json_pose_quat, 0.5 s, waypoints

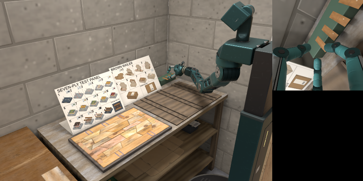R 720 -337 99, 82 1 -57, -57 -1 -82, 34, tips 0 -25 152, 22 12 152, -22 13 153. Base. Camera -427 1156 867, 65 -62 -44, -70 -71 -3
{"arm": {"position": [0.720, -0.337, 0.099], "rotation": [0.331, -0.630, 0.623, -0.326], "gripper": 0.034, "thumb": [0.000, -0.025, 0.152], "index": [0.022, 0.012, 0.152], "middle": [-0.022, 0.013, 0.153]}, "base": [0.000, 0.000, 0.000]}

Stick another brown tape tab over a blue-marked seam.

{"arm": {"position": [0.720, -0.337, 0.057], "rotation": [0.329, -0.631, 0.625, -0.322], "thumb": [0.000, -0.024, 0.152], "index": [0.021, 0.013, 0.152]}}
